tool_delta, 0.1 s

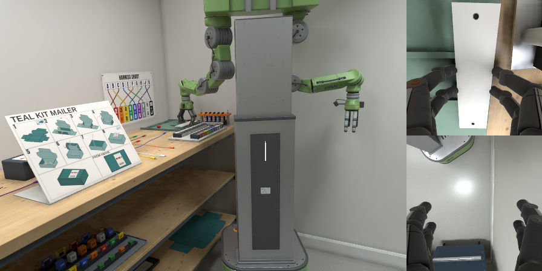R 760 333 1510, 0 100 0, 51 0 86, 126, tips 18 -74 147, 18 74 147, -18 74 147, -18 -74 147. L -126 345 1967, 0 100 0, 88 0 -47, 50, tips 18 33 146, 18 -33 146, -18 -33 146, -18 33 146. Base. Camera 370, -1 22 98, 100 5 0

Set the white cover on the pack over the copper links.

R500500500 L500500492500500500485t500484497i500524494m500523494r500477494 B500500500
